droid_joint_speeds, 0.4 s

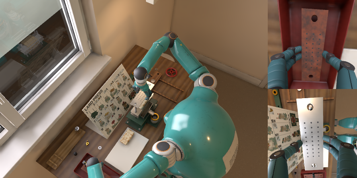R joints 124 52 -76 117 -72 92 92, 382 -61 272, -1 -9 -100, -100 0 1, 52, tips 0 -34 145, 12 35 146, -12 35 146. L joints 91 101 -105 115 -98 46 -51, 390 438 29, 8 0 -100, 3 -100 0, 52, tips 0 35 145, 12 -34 146, -12 -35 146. Torso joints 409. Base. Camera -7 602 1511, 31 -45 -84, -84 -55 -1

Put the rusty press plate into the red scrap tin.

[-0.10, -0.04, -0.07, 0.04, -0.13, -0.08, 0.03, 0.70, 0.000, 0.000, 0.000, 0.000, 0.000, 0.000, 0.000, 0.000, 0.000, -0.05, -0.05, -0.02, -0.05, -0.03, -0.07, 0.02, 0.57, 0.000, 0.068, 0.018, 0.000, -0.053, 0.012, 0.000, -0.053, 0.012, 0.000, 0.000, 0.000, 0.000]
